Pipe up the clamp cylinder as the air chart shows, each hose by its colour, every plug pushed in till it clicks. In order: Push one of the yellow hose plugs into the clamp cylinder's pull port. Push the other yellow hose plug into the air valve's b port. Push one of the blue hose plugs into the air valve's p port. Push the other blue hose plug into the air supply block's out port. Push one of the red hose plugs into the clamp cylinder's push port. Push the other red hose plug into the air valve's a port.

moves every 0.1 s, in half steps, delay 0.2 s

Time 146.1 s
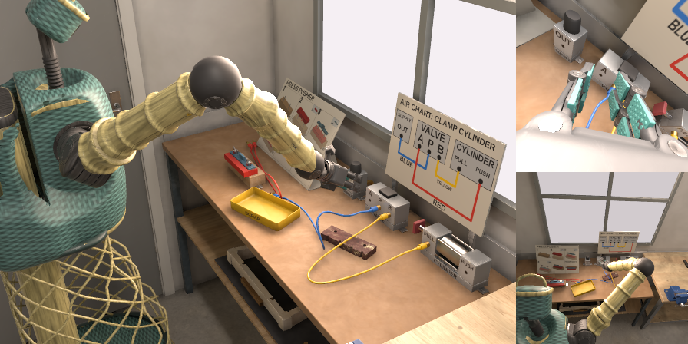C529 R561733654558560556576486437034e470614559

R436492545500444506500
R433496548500442506500
R431498548500442506500
R431500548498440508500
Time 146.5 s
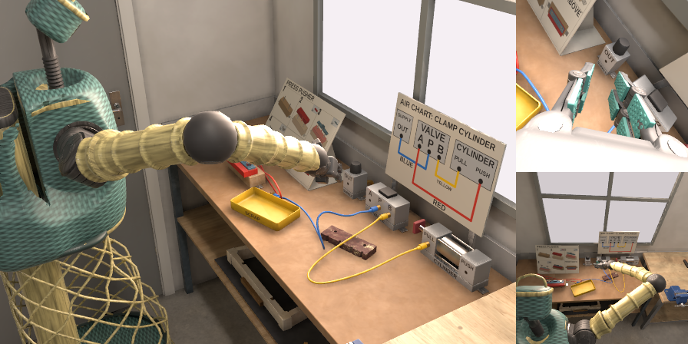C529 R547730663528563573595489472034e468637535

R430504552496440507500
R429508553496440505500
R430512552496440505500
R432514550496440507500
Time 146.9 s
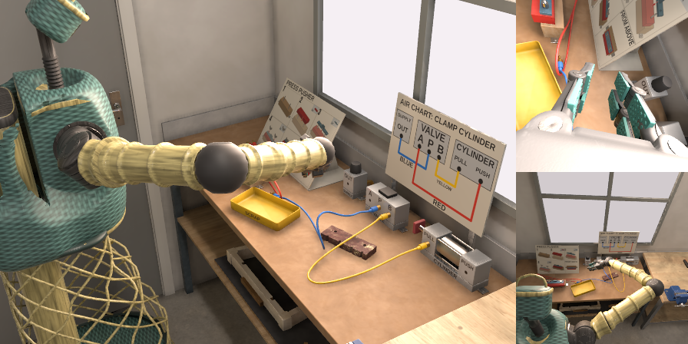C529 R532730672492565576599494515034e473651535

R433518548494446505500
R435522549495456503500e542506567
R443520543497470503500
R459518531499486502500
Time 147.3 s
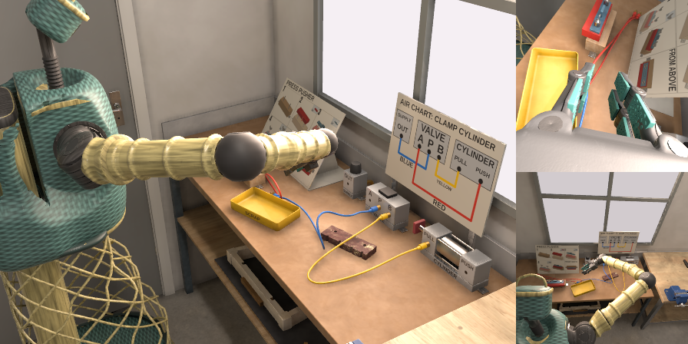C529 R517733683460567563583498555034e483651550

R476512518
R487504507
R495500503500500500500
R499500502
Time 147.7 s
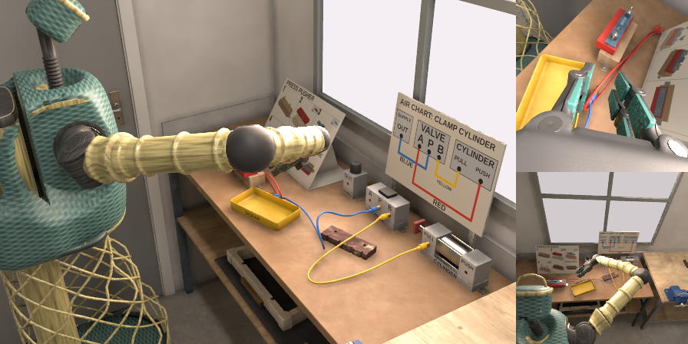C529 R507737690451567555575500567034e488652557

hold
hold
R509512486498500499485
R521526473
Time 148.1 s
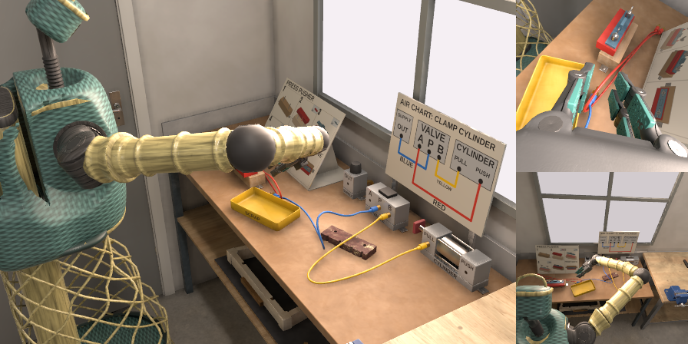C529 R507737690451567555575500567034e488652558

R531536459499500497500
R538544453497500497500e497524482
R535542454495500496500
R531536461
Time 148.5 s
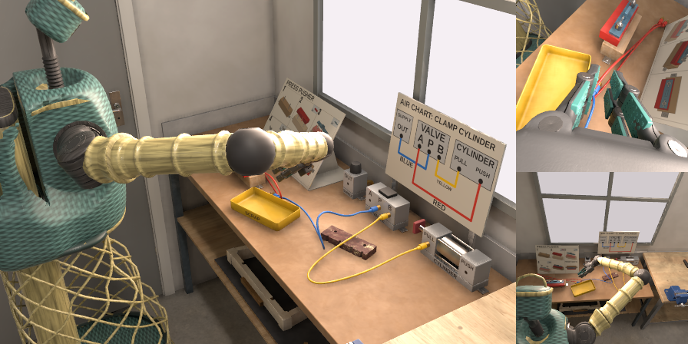C529 R511742685451568555575500567019e488654556

R520526470497500497500
R513518479
R507508492
hold
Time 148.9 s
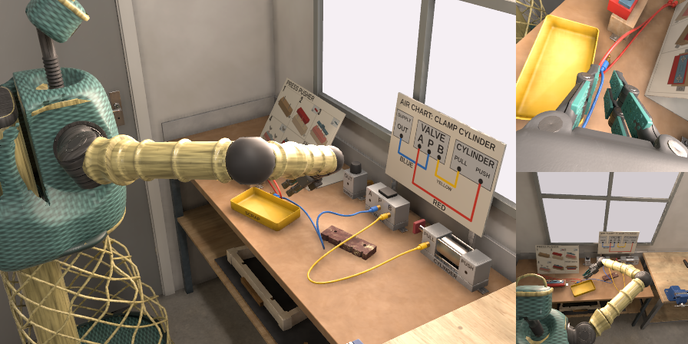C529 R518751676453570553575500566019e487658553

hold
hold
R500502506496500507495
R502506513493500515500
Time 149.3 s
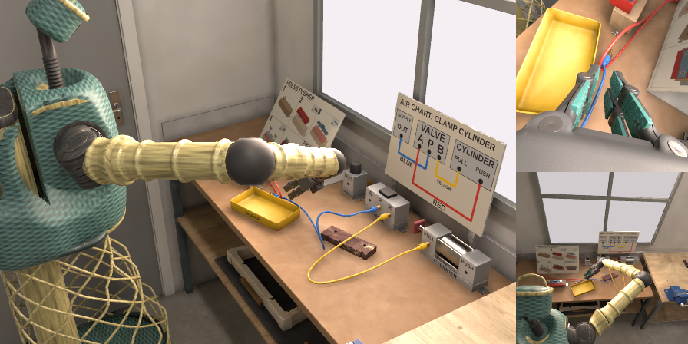C529 R519752675453571553575500566019e487658553

R506510521491500522500
R506512523487498527500e530518558
R502514520488498526500
R500520515492500519500
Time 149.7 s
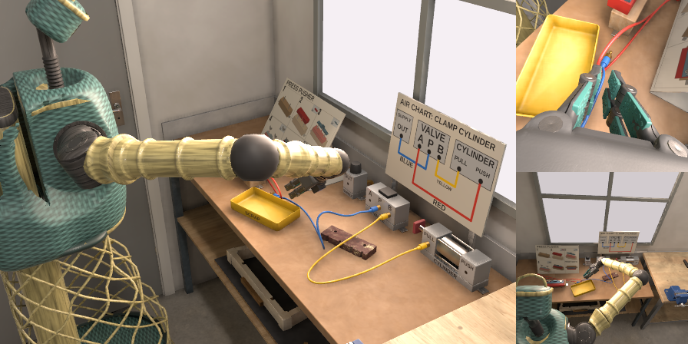C529 R520753677446568550574511566014e491659560

R496526505497500510500
R493530496
R494528494
R495524496
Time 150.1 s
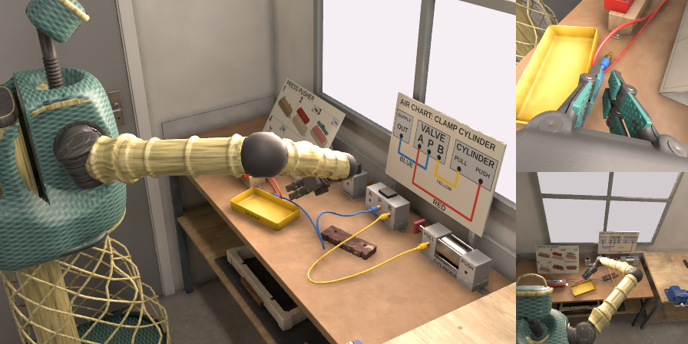C529 R520757680436562545571526566014e495663569

R496514499
hold
hold
hold
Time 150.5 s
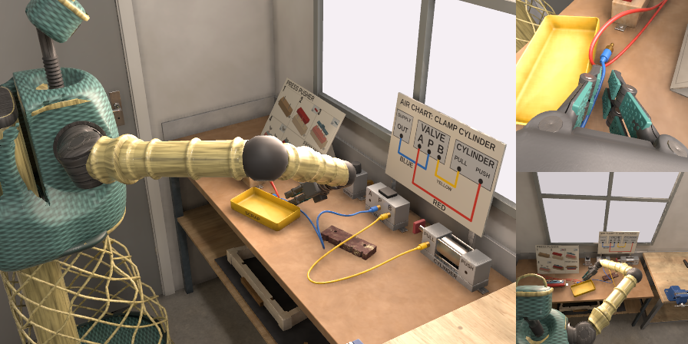C529 R519763679436562545571525566014e496665569

hold
hold
R499500502498500499492
hold
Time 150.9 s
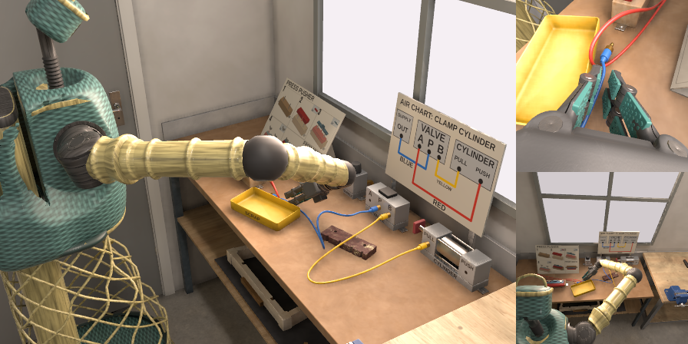C529 R519763679436562545571525566014e496665569

R499500502500500500500
hold
R498498499
hold
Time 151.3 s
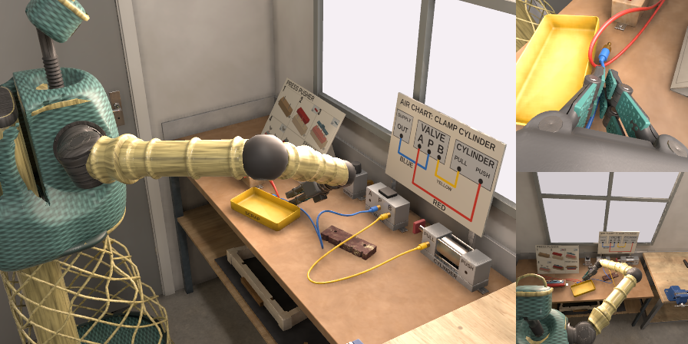C529 R519763679436562545571526566005e496665569

hold
hold
hold
hold
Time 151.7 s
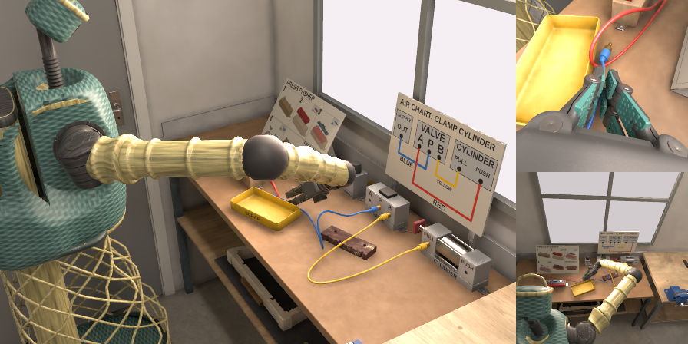C529 R519763679436562545571526566005e496665569

hold
hold
hold
hold
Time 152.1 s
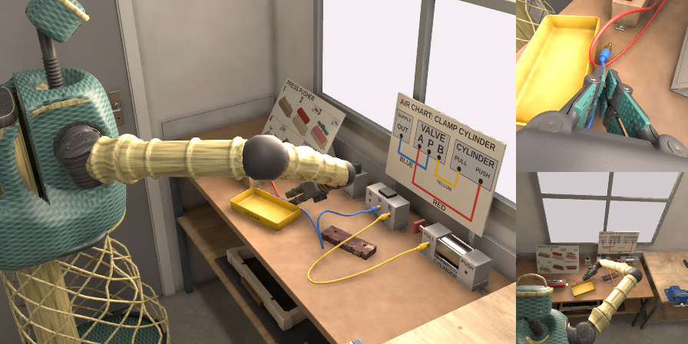C529 R519763679436562545571526566005e496665569

hold
hold
hold
hold
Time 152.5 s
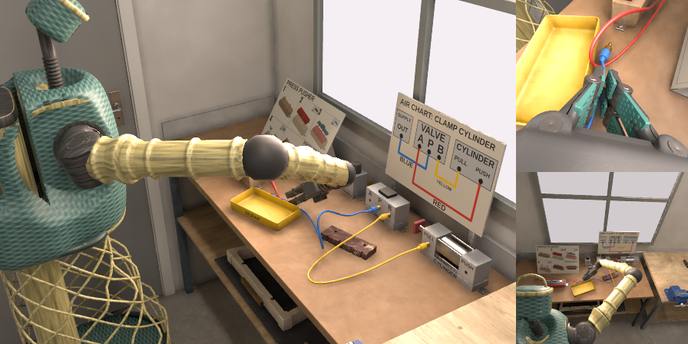C529 R519763679436562545571526566005e496665569

hold
hold
hold
hold
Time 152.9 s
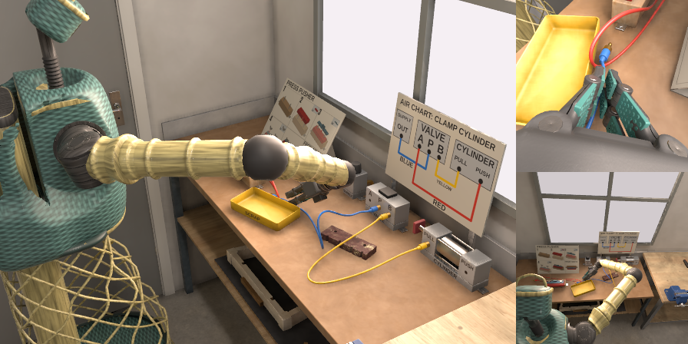C529 R519763679436562545571526566005e496665569

hold
hold
hold
hold
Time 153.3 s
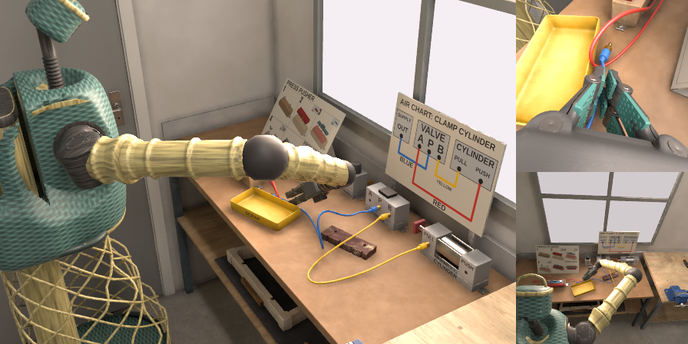C529 R519763679436562545571526566005e496665569

hold
hold
hold
hold
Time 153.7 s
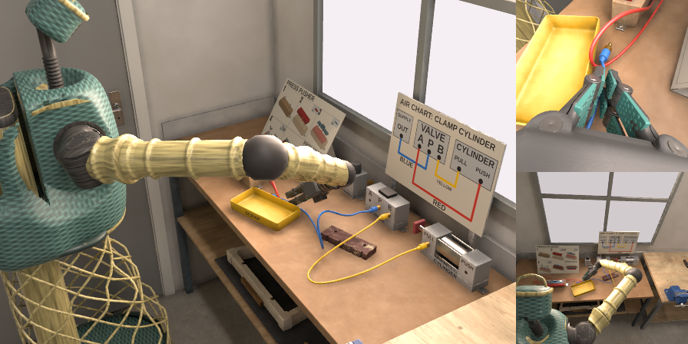C529 R519763679436562545571526566005e496665569

hold
hold
hold
hold
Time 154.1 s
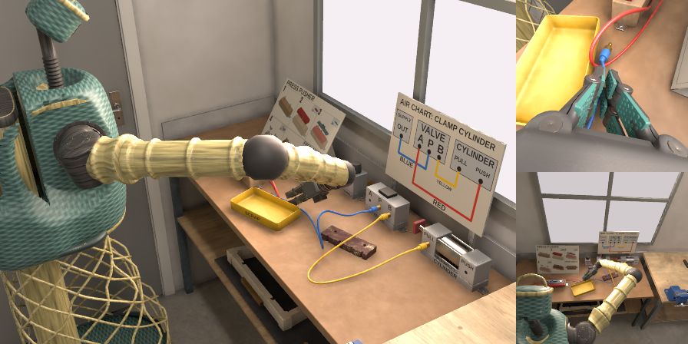C529 R519763679436562545571526566005e496665569

hold
hold
hold
hold
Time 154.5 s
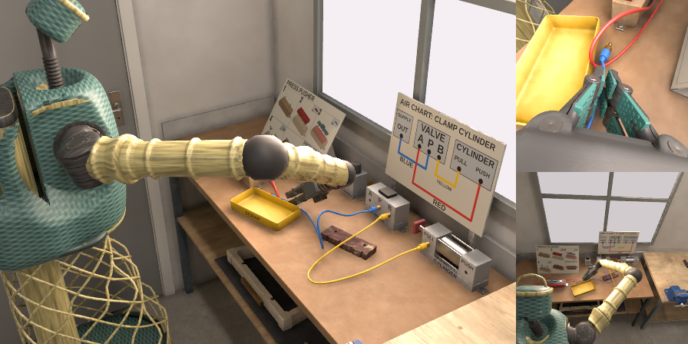C529 R519763679436562545571526566005e496665569

hold
hold
hold
hold
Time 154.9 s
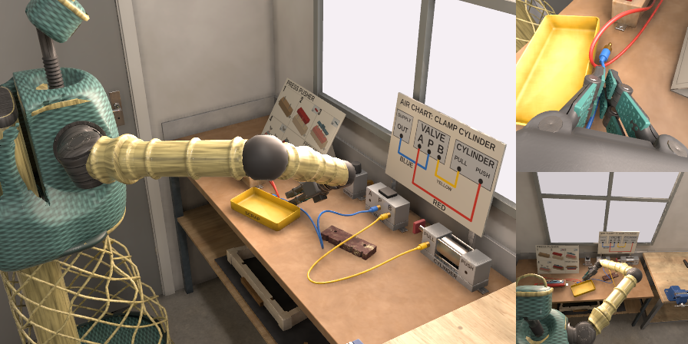C529 R519763679436562545571526566005e496665569

hold
hold
hold
hold
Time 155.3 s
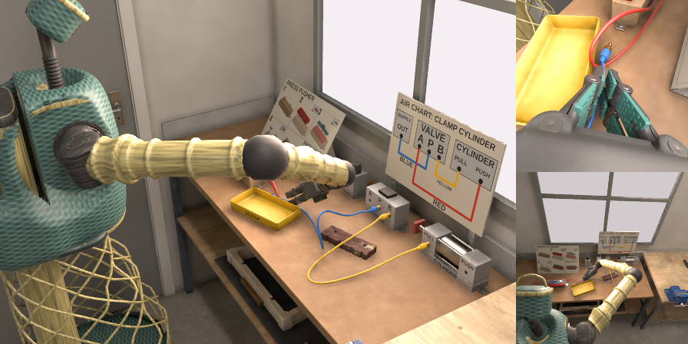C529 R519763679436562545571526566005e496665569

hold
hold
hold
hold
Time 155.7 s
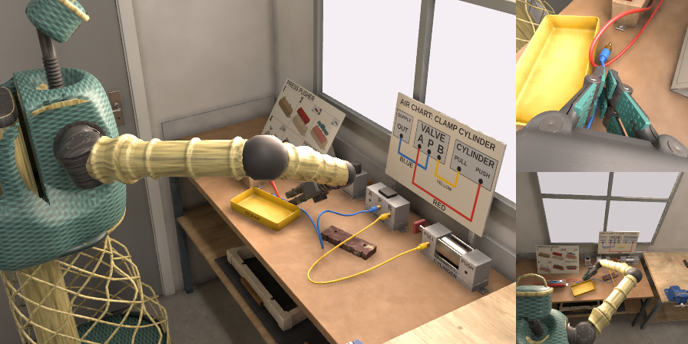C529 R519763679436562545571526566005e496665569

hold
hold
hold
hold
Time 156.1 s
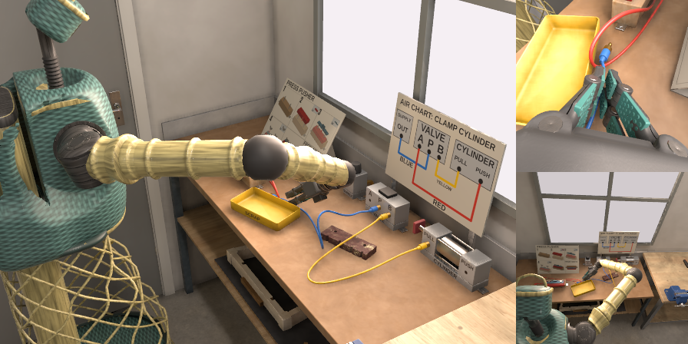C529 R519763679436562545571526566005e496665569

hold
hold
hold
hold
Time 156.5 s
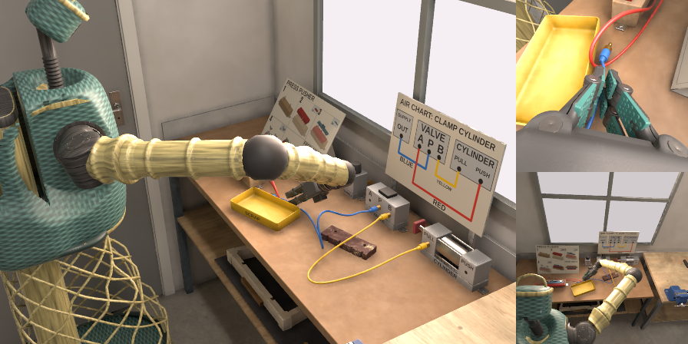C529 R519763679436562545571526566005e496665569

R510488503503498499500
R520478504503494497500
R529476501506490494500
R534482498506488494500e505504512
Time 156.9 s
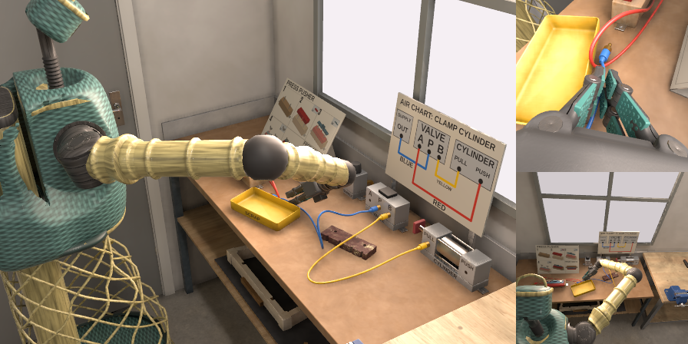C529 R520762679436562545571525566005e496665569

R540490493506488494500e507514513
R540496492509486492500
R541498488509488492500
R540500485509492492500
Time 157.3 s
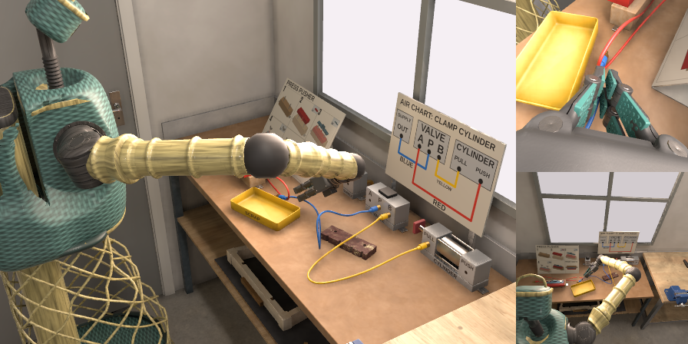C529 R527758679435563542566518573005e497665572

R539502483509504492500
R536508480509514492500
R532514478509520492500
R527516479507520492500
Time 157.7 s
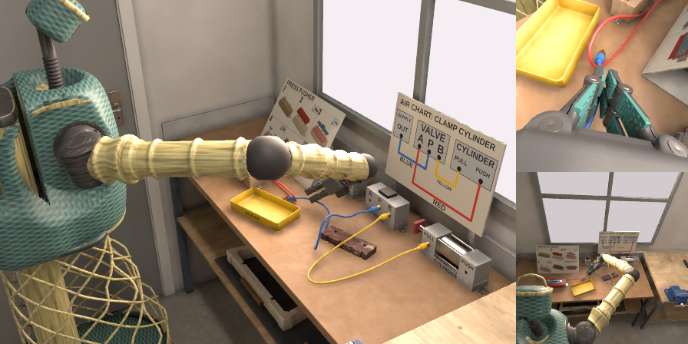C529 R536758676437564544563510577005e497668573

R517518484506516494500
R509516490504512495500
R503510497501508496500
hold
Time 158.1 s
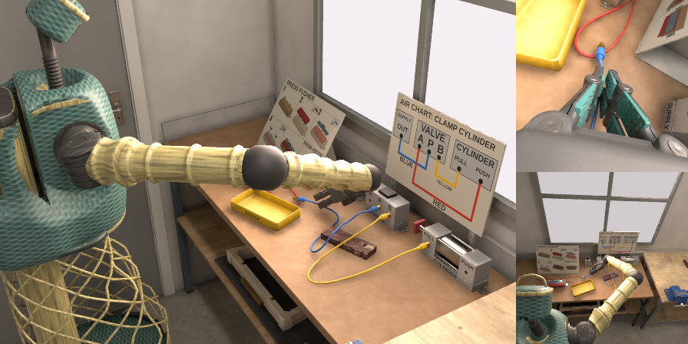C529 R543762671447564556573502568005e495670565

hold
hold
hold
hold
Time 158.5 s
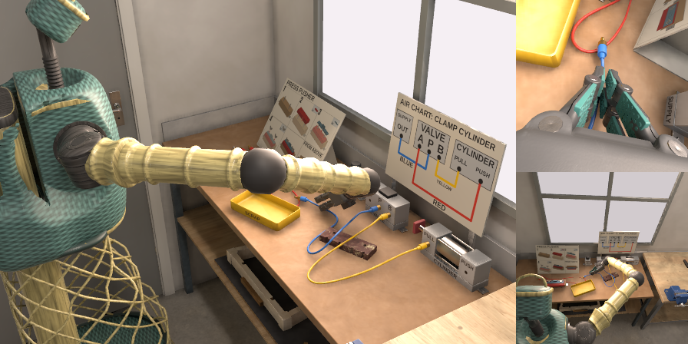C529 R543763671450565558576500565005e494671563

hold
hold
hold
hold
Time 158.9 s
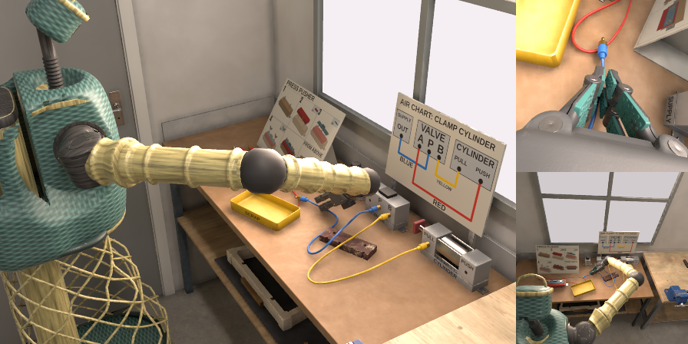C529 R543763671450565558576500565005e494671563

hold
hold
hold
hold
